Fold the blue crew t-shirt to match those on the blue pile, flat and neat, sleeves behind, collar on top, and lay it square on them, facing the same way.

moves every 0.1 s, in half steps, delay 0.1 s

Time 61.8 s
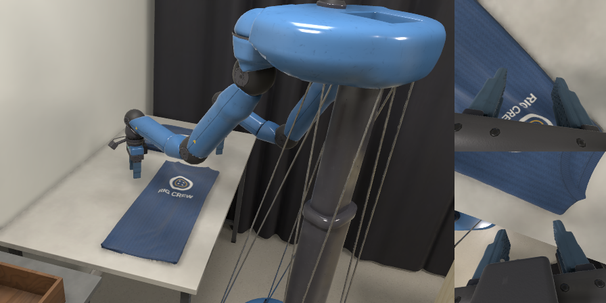C527 R501696629501600500467500594060e568652589 L424706584500600499464501593060e483645531

R473526422499524501500 L510528504500520500500
R474528424499522501500 L512530505500520500500
R476528425500522500500 L510528506501520501500
R477530426500524500500 L510528504501520501500
R477530429499524501500 L509528502500522500500
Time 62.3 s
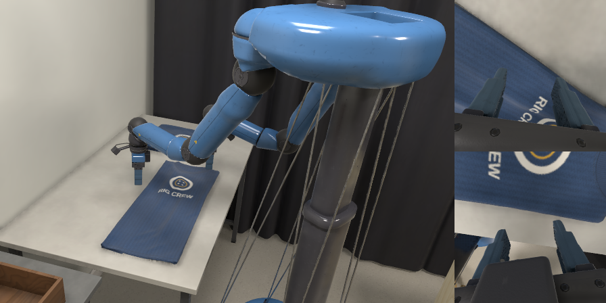C527 R493704608501600501489499599060e568653582 L426714586500600500483500599060e484646532

R479532430499522501500 L510528504500522500500
R482534433499522501500 L510528504500520500500
R483536434500522500500 L510530504500520500500
R485538436500520500500 L509528505501522499500
R485540439499518501500 L510528504501522499500
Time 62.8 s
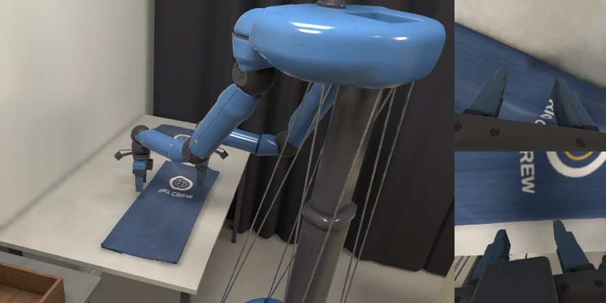C527 R488714590501600501510499600060e567653576 L429722587500600500504500600060e484645533

R488548444499514501500 L510526504501520501500
R491554452499510501500 L510524504501518501500
R493548462500508500500 L509520502500514500500
R495538472500506500500 L506516502500510500500
R496526483499504501500 L503510503500506500500
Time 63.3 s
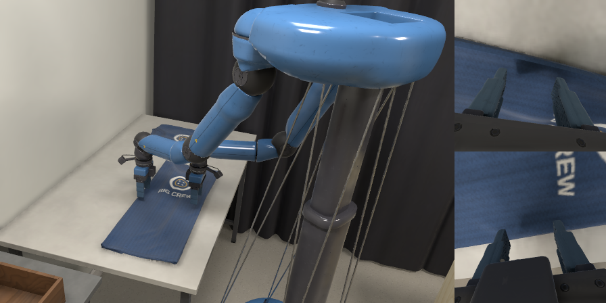C527 R486726578501600501519499598060e564652574 L431728587500600500518500598060e485645534

R499516489 L503506500500504500500
R500506494
hold
R500500500
hold
L500500500
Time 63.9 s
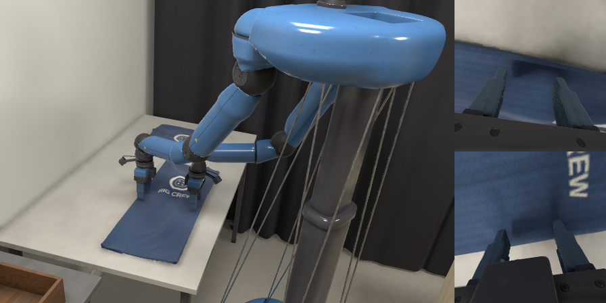C527 R485729576500600500521500598060e563652573 L431729588500600500521500598060e485645534

R500502500 L500502500
R500506500 L500506500
R500514500 L500514500
R501520501 L501520501
R501524501 L500524503
